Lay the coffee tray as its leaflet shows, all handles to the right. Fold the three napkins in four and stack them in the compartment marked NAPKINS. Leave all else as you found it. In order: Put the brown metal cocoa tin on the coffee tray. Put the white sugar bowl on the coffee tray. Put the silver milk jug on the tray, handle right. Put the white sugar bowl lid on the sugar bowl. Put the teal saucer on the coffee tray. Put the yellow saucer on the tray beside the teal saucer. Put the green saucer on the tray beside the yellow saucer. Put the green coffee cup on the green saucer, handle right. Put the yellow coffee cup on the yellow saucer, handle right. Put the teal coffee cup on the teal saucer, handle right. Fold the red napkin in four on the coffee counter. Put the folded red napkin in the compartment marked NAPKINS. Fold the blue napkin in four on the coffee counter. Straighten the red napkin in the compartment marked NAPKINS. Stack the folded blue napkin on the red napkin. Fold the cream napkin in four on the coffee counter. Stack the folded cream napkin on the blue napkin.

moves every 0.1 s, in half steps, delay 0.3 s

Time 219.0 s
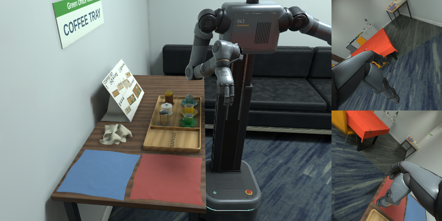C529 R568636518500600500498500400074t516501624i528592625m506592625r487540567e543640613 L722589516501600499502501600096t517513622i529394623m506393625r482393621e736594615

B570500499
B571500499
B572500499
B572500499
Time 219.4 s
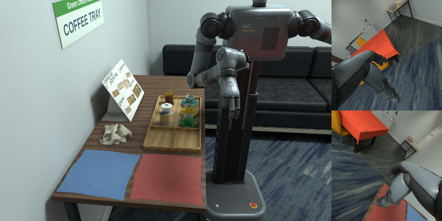C529 R567636489500600501498501400074t516501624i528592625m506592625r487540567e542640584 L721589486501600499502501600096t517513622i529394623m506393625r482393621e735594586

B572500499
B571499499
B570499499
B568500500
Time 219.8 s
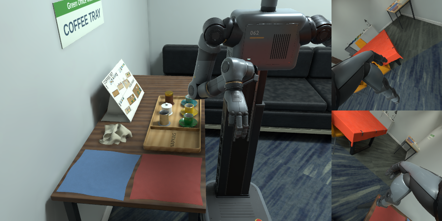C529 R566636457500600501497501400074t516501624i528592625m506592625r487540567e542640552 L720589453501600500502500600096t517513622i529394623m506393625r482393621e734594553

B566500501
B563500500
B560500499
B556500499
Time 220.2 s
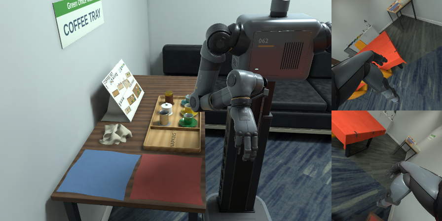C529 R565636426500600501497501400074t516501624i528592625m506592625r487540567e541640522 L719590422501600500502500600096t517513622i529394623m506393625r482393621e734594522

B552500499
B547500499
B542500499
B537500499
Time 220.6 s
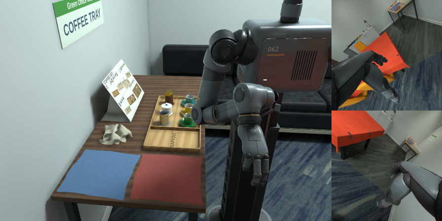C529 R564636400500600501497501400074t516501624i528592625m506592625r487540567e540640495 L718590396501600500503500600096t517513622i529394623m506393625r482393621e733594495

B532500500
B526500500
B520500500
B514500500
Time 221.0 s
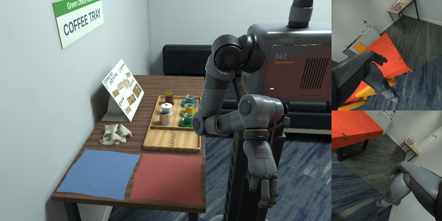C529 R563636382500600501496501400074t516501624i528592625m506592625r487540567e539640476 L717590377501600500503500600096t517513622i529394623m506393625r482393621e732594475

B508500500
B503500499
B500500495
B500500488
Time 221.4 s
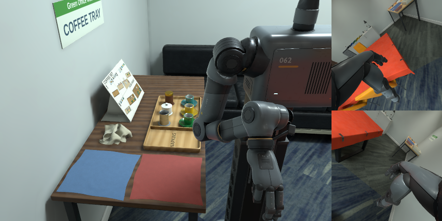C529 R563637374500600501496501400074t516501624i528592625m506592625r487540567e539640467 L717590369501600500503500600096t517513622i529394623m506393625r482393621e732594466

B500500481
B500500474
R496502498 L496500496 B500500468
B500500463
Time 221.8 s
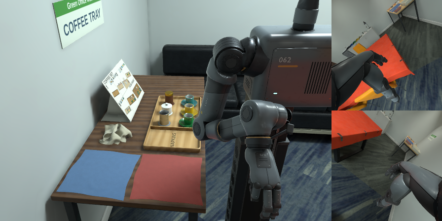C529 R561636375500600500494500400074t516501624i528592625m506592625r487540567e539640467 L715589368501600499505501600096t517513622i529394623m506393625r482393621e732594464

B500500458
B500500453
L500500498 B500500447
B500500442
